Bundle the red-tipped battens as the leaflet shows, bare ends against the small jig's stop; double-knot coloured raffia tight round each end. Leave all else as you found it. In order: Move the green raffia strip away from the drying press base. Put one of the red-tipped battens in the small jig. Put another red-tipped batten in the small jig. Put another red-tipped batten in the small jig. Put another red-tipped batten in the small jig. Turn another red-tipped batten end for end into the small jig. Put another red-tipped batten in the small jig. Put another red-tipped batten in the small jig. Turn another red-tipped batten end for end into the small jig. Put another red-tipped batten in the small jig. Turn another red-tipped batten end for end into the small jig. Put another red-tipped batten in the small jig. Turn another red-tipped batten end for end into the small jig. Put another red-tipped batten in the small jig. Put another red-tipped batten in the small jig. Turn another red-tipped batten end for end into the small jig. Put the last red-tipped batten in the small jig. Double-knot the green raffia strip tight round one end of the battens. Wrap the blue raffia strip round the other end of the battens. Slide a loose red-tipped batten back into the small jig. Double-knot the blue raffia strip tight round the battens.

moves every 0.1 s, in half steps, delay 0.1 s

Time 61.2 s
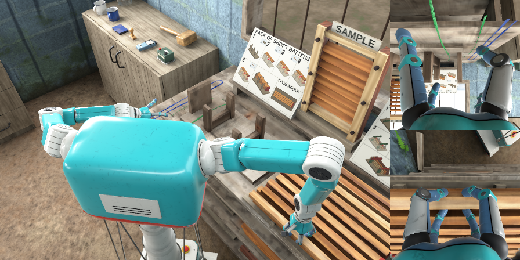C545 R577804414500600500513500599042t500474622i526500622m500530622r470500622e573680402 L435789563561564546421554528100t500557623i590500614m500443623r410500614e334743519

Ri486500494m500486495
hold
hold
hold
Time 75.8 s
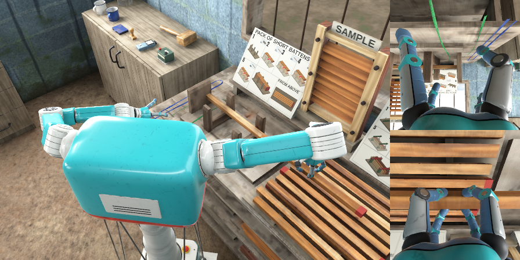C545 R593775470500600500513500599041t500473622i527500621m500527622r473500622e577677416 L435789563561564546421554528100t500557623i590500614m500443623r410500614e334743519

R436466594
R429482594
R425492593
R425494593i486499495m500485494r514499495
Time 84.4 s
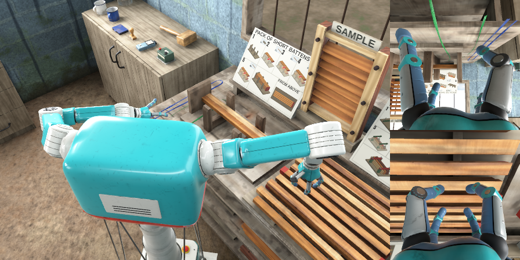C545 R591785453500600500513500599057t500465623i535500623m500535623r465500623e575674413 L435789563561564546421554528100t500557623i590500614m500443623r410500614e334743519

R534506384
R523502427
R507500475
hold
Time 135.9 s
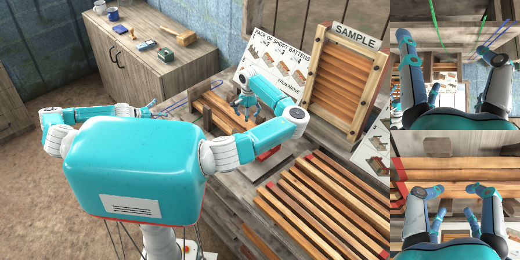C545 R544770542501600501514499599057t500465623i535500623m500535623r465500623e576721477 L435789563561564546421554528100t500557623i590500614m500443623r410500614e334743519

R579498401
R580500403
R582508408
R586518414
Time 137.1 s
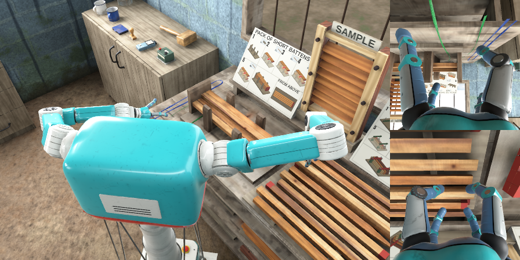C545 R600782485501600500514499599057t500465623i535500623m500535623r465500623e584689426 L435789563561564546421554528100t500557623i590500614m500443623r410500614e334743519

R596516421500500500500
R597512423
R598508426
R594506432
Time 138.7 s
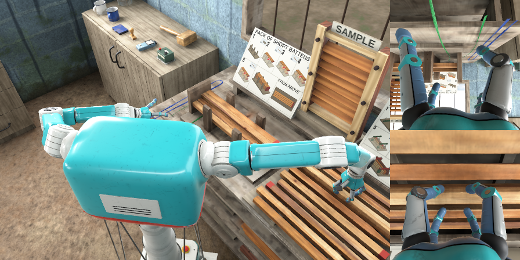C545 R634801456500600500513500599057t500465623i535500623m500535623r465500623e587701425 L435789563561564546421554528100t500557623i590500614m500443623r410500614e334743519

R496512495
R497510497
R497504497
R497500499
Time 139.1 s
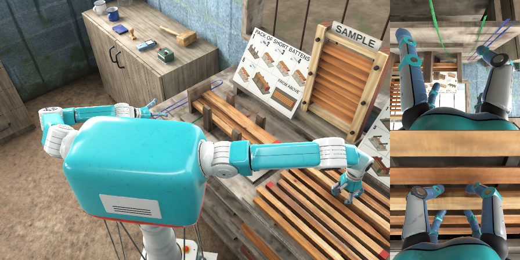C545 R633804456500600500514500599057t500465623i535500623m500535623r465500623e587703426 L435789563561564546421554528100t500557623i590500614m500443623r410500614e334743519

Rm500500501
hold
Rt500504500i496500500m500501500
Rt500512500i488500500
Rt500512500
Rt500500499i499500499m500497499r503500499
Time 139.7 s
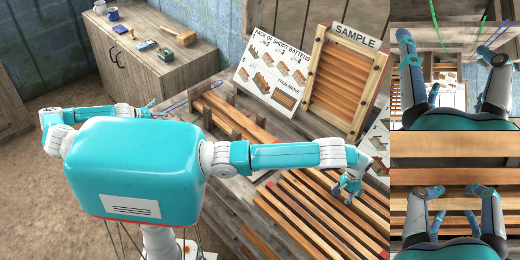C545 R633804456500600500514500599056t500467623i533500623m500536623r464500623e587703425 L435789563561564546421554528100t500557623i590500614m500443623r410500614e334743519

Rt500499499i497500498m500490498r510500498
Rt500504497i491500495m500482495r517500495
R499498498t500510496i485500494m500480494r520500494
Rm500484495r516500495
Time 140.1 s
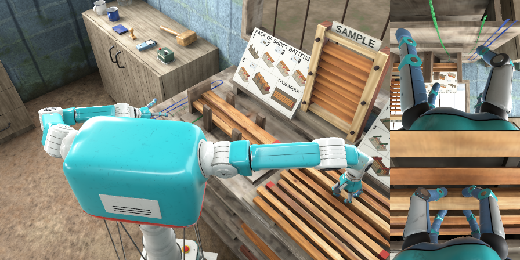C545 R633804456500600500514500599044t500473622i526500622m500530622r470500622e587703426 L435789563561564546421554528100t500557623i590500614m500443623r410500614e334743519

Rr514500495
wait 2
R499486498
R497474499
R491460499
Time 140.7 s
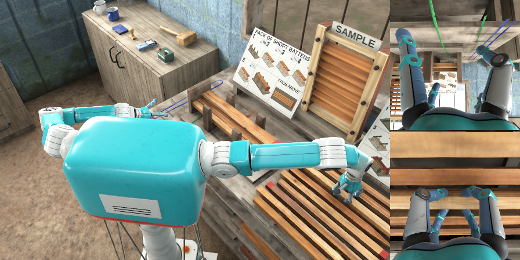C545 R633804455500600500513500599042t500474622i526500622m500529622r472500622e587702425 L436789563561564546421554528100t500557623i590500614m500443623r410500614e334743519

R482450497
R461448498
R440452496
R421452496
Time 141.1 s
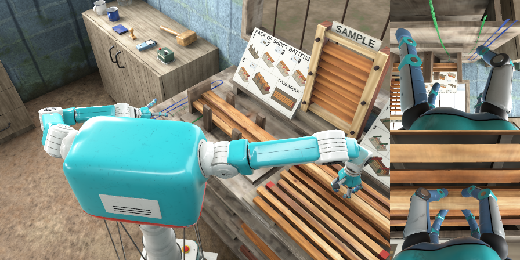C545 R629795456501600500514500599042t500474622i526500622m500529622r472500622e585692424 L436789563561564546421554528100t500557623i590500614m500443623r410500614e334743519

R409450504
R408446528i486499494m501486495r513499495
R416444552i486499494m501486495r513499495
R418446566i486499494m502486495r513499495e485472500
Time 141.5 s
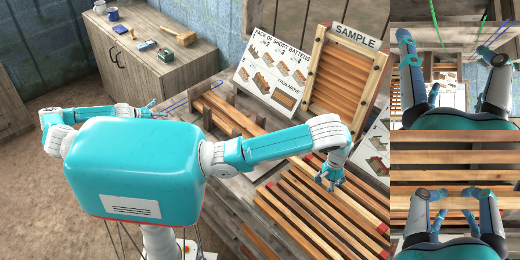C545 R610784458501600500513499599042t500474622i525500622m500529622r472500622e578676423 L435789563561564546421554528100t500557623i590500614m500443623r410500614e334743519

R418452571i486499495m502486495r513499496e492484501
R418454573i487499495m502486495r513499496e496494508
R418458573i487499495m502486495r513499496e504506511
R418466577i486499495m502486495r514499495
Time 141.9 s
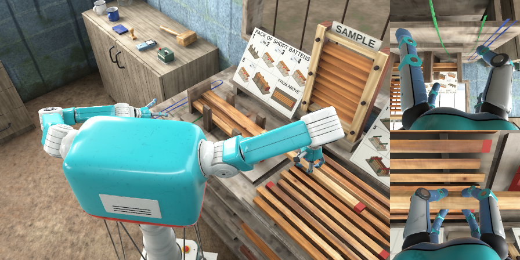C545 R595775472501600500513500599042t500474622i525500621m500529622r472500622e575671424 L436789563561564546421554528100t500557623i590500614m500443623r410500614e334743519

R417480581499500503500i486499495m502486495r514499495
R419490583i486499495m502486495r514499495
R423494586502500499500i486499494m502486495r514499495e557666539
R421494588i486498494m502486495r513498495e538668566
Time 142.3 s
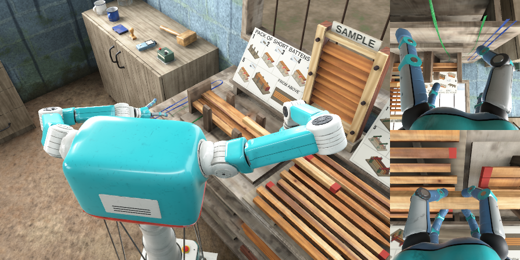C545 R577770490500600499513501599042t500474622i525500622m500529622r472500622e583686427 L435789563561564546421554528100t500557623i590500614m500443623r410500614e334743519

R418494590i486498494m502486495r513498495e511634599 Le500500500
R417494588i487498494m503486495r514498495e491598614
R419494587i487498494m503486495r513498495e477570617
R420496585i487498495m503486495r513498495
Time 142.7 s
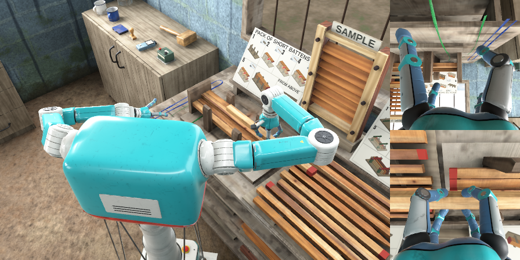C545 R560770509500600500514500599042t500474622i525500621m500529622r472500622e588716446 L435789563561564546421554528100t500557623i590500614m500443623r410500614e334742519

R420496585i487498495m503486495r513498495
R418496585i487498495m503486495r513498495
R420498585i487498495m503486495r513498495
R425510579i486498495m503486495r513498496
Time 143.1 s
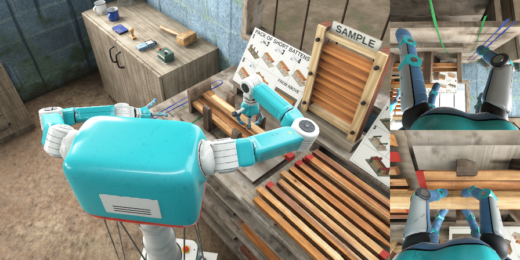C545 R543770529500600500514500599042t500474622i525500621m500529622r472500622e578727471 L435789563561564546421554528100t500557623i590500614m500443623r410500614e334743519

R432528570i486498495m503486495r513498496
R452548553i486498495m503486495r513498496
R471558534i486498494m503486495r513498495
R485550518i486498494m503486495r513498495
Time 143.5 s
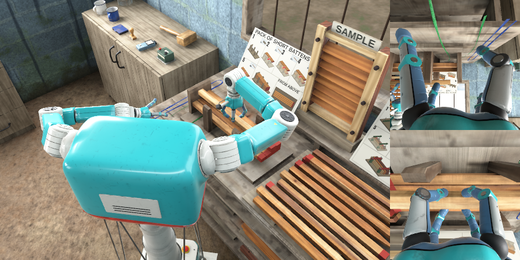C545 R526776547500600500514500599042t500474622i525500621m500529622r472500622e565732487 L435789563561564546421554528100t500557623i590500614m500443623r410500614e334743519

R489534510i486498494m503486495r513498495
R493516504i486498494m503486495r513498495
R498504501i486498495m503486495r513498496
Ri486498495m503486495r513498496
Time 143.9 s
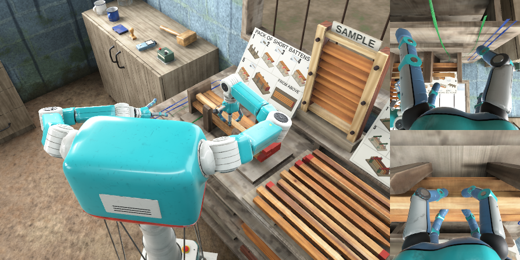C545 R524785551500600500514500599042t500474622i525500621m500529622r472500622e562736489 L435789563561564546421554528100t500557623i590500614m500443623r410500614e334743519

Ri486498494m504486495r513498495
R497498499i486498494m504486495r513498495
R492512507i486498494m504486495r513498495
R485528513i486498494m504486495r513498496
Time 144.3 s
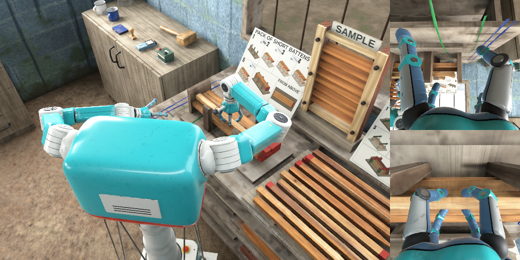C545 R524786551500600500514500599042t500474622i525500621m500529622r472500622e561737489 L435789563561564546421554528100t500557623i590500614m500443623r410500614e334743519

R487528513i486498494m504486495r513498496
R492520507i486498494m504486495r512497496
R497510503i486498494m504486495r513497495
R496504501i486498494m504486495r513497495
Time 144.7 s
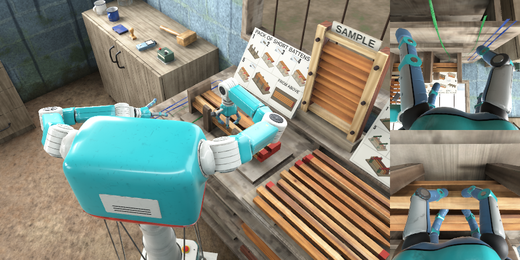C545 R522792554500600500514500599042t500474622i525500621m500529622r472500622e558739491 L435789563561564546421554528100t500557623i590500614m500443623r410500614e334743519

Ri486497494m504486495r513497495
Ri487497495m504486496r513497496
Ri488497495m504486495r512497495
Ri488497495m504486495r512497495
R498500501t500506498i490498497m503490497r509498497
Rt500502499i496499499m501496499r503499499
Rt500499500i501500500m500501500r499500500
Rt500498500i502500500m500502500r498500500
Rt500497500i503500500m500503500r498500500
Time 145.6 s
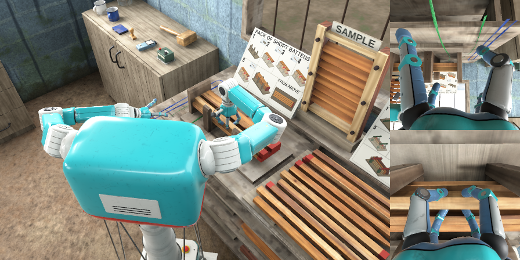C545 R522792554500600500514500599043t500473622i526500621m500529622r471500622e558740491 L435789563561564546421554528100t500557623i590500614m500443623r410500614e334743519

Rt500498500
Rr499500500
hold
hold
R499492498509500489500
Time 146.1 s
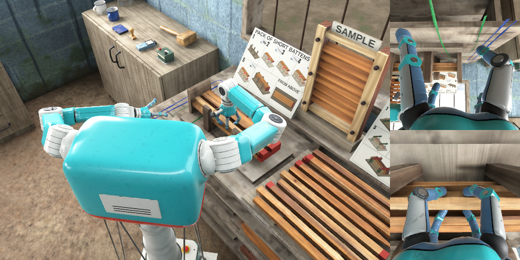C545 R521793554500600500514500599048t500470622i529500622m500531622r469500622e558740491 L435789563561564546421554528100t500557623i590500614m500443623r410500614e334743519

R499486498519500475500r499500501
R500484500524500471500r500500501
R503486501521500472500m500499500r501500500
R513490506512500484500
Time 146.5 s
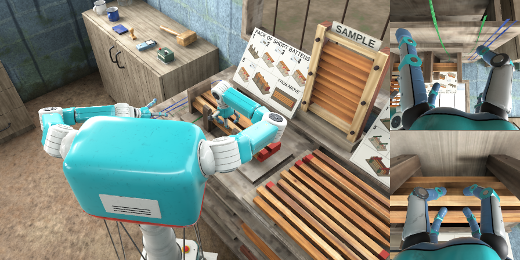C545 R522791554517598514512484598049t500470622i529500622m500532622r468500622e558739491 L435789563561564546421554528100t500557623i590500614m500443623r410500614e334743519

R519494513504500494500i499500500
R519496513
R513496508
R508496504
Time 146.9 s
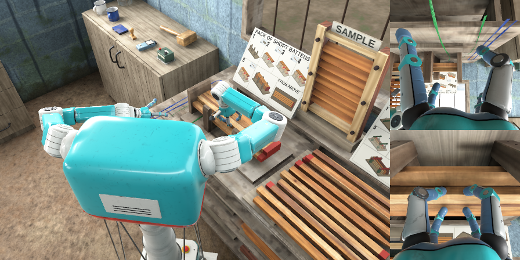C545 R525790557522596517511481597048t500470622i530500622m500531622r469500622e558738492 L435789563561564546421554528100t500557623i590500614m500443623r410500614e334743519

R506496504500500500500
R503490501496500506500t500501500i497500499
R502480499491500511500i496500499
R502468499487500519500t500502500
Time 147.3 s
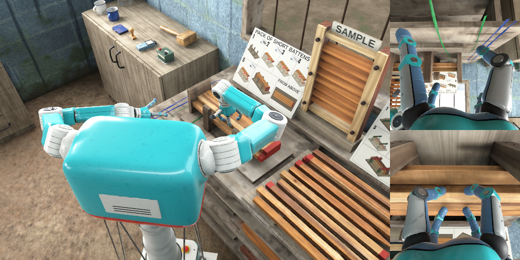C545 R525789557519597514511484598049t500469622i530500622m500531622r469500622e558737492 L435789563561564546421554528100t500557623i590500614m500443623r410500614e334743519

R502464499484500522500t500501500i497500499
R502476499488500514500t500498501i503500501m500501501r499500501
R499490498t500497501i505500501m500502501r498500501
R497496499t500497501i505500502m500502501r498500501
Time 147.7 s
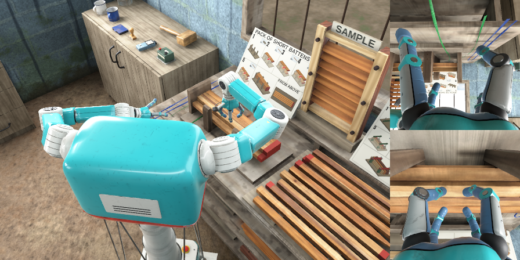C545 R526784557507600505513494599049t500470622i529500622m500532622r468500622e559735492 L435789563561564546421554528100t500557623i590500614m500443623r410500614e334743519

Rt500498500i504500501
R499496498t500497500i504500501m500503501r497500500
R501484497497500503500
R506470494496500506500
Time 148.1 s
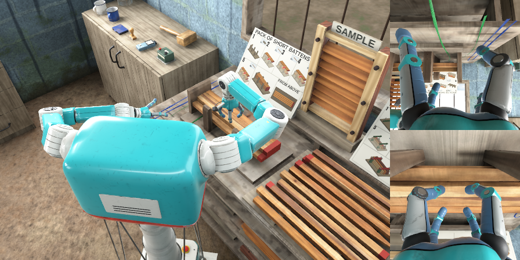C545 R525783557507600505513494599054t500466623i534500623m500534623r466500623e559735492 L435789563561564546421554528100t500557623i590500614m500443623r410500614e334743519

R514458485494500508500
R525450473492500509500
R545452456496504506500
R560462439499510503500e560476445
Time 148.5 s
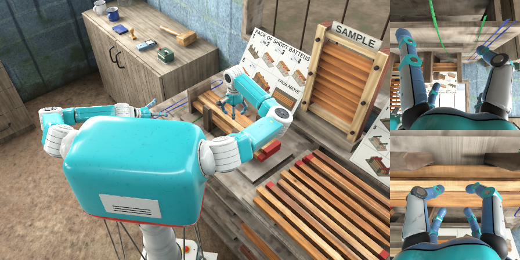C545 R529774553501600501513499599057t500465623i535500623m500535623r465500623e562731491 L435789563561564546421554528100t500557623i590500614m500443623r410500614e334743519

R575476425499534503500
R581488417499558503500
R580496415498572501500
R581498417500576500500
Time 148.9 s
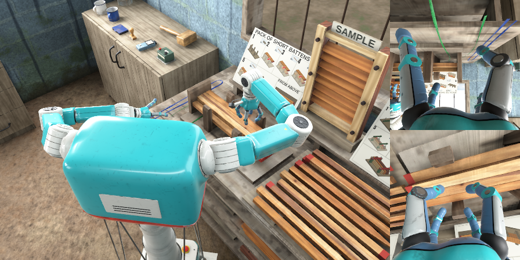C545 R545770536500600500543500590057t500465623i535500623m500535623r465500623e576728475 L436789563561564546421554528100t500557623i590500614m500443623r410500614e334743519

R579498420500576500500
R581500419498576501500
R586508422498576501500
R593516424500576500500
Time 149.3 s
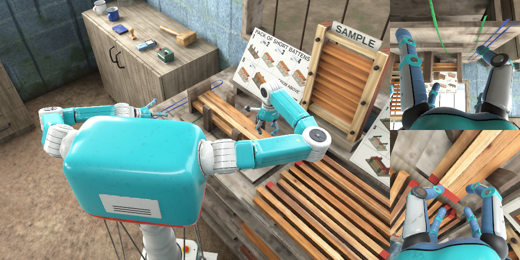C545 R563771519500600500586500552057t500465623i535500623m500535623r465500623e586722453 L435789563561564546421554528100t500557623i590500614m500443623r410500614e334743519

R598524424500576500500
R600528426500576500500
R603530427500576500500
R603530427500576500500
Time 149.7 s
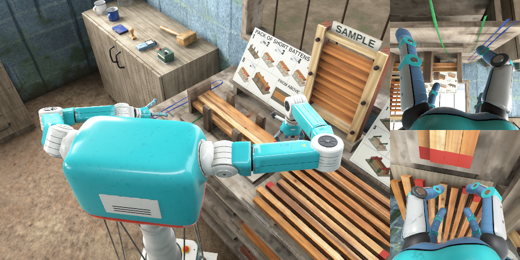C545 R584777502500600500600500496057t500465623i535500623m500535623r465500623e588710433 L435789563561564546421554528100t500557623i590500614m500443623r410500614e334743519

R603528427500576500500
R603528427498576501500
R596524433498574501500
R590520440500574500500
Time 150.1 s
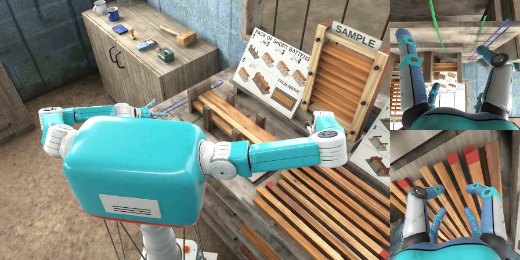C545 R604782488500600500586500448057t500465623i535500623m500535623r465500623e586696425 L435789563561564546421554528100t500557623i590500614m500443623r410500614e334742519

R580512449500576500500
R572508456500576500500
R569506461499576498500
R573504460497574499500
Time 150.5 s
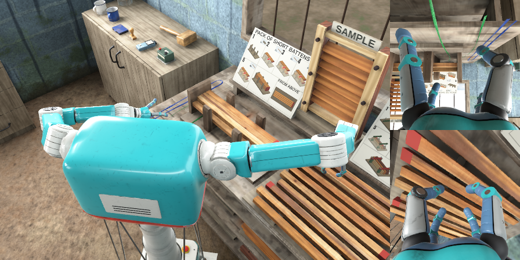C545 R624786475500600501537501407057t500465623i535500623m500535623r465500623e586696424 L435789563561564546421554528100t500557623i590500614m500443623r410500614e334743519

R588502455500570500500e509546501
R596504452500560500500e507556510
R562502470500536500500e506542511
R520500489e501516504
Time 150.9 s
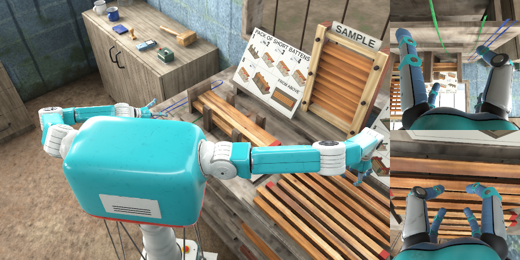C545 R640787466500600500492500400057t500465623i535500623m500535623r465500623e588706425 L435789563561564546421554528100t500557623i590500614m500443623r410500614e334742519

Re499502498
hold
hold
hold
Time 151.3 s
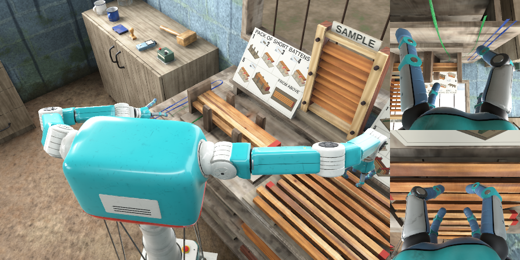C545 R643787465500600500487500401057t500465623i535500623m500535623r465500623e588708425 L435789563561564546421554528100t500557623i590500614m500443623r410500614e334743519

hold
R506516486
R513536475
R515546470
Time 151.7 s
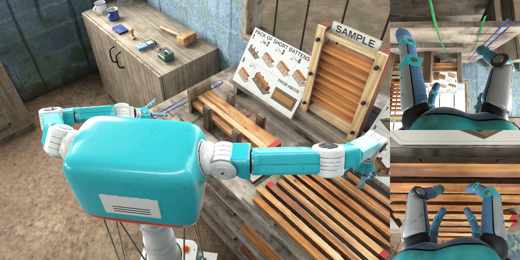C545 R644790463500600500487500401057t500465623i535500623m500535623r465500623e588709425 L435789563561564546421554528100t500557623i590500614m500443623r410500614e334743519

R512544473
R507540483
R502536493
R499526498
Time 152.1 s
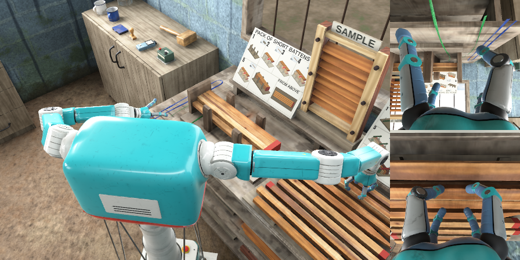C545 R646800458500600500487500401057t500465623i535500623m500535623r465500623e588717425 L435789563561564546421554528100t500557623i590500614m500443623r410500614e334743519

R497514497
R494510496
R494510494
hold
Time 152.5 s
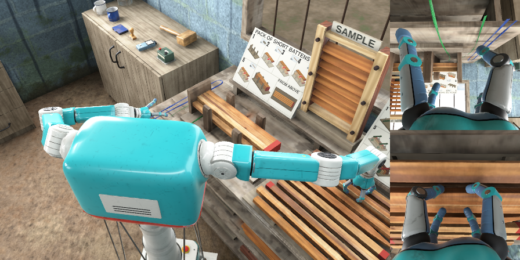C545 R645804458500600500487500401057t500465623i535500623m500535623r465500623e588720425 L435789563561564546421554528100t500557623i590500614m500443623r410500614e334743519

R499500498
hold
hold
Rm500491500r508500500
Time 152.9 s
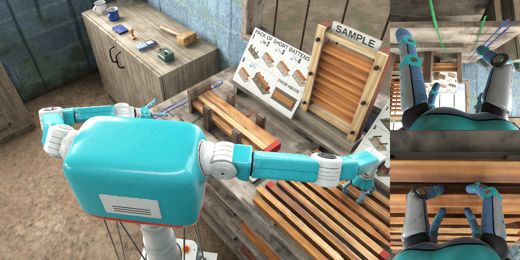C545 R645804458500600500487500401057t500465623i535500623m500535623r465500623e588721425 L435789563561564546421554528100t500557623i590500614m500443623r410500614e334743519

Rm500487500r511500500
Rr511500500
Rt500503499i495500499m500498498r501500499
Rt500508498i487500497m500494496r506500497
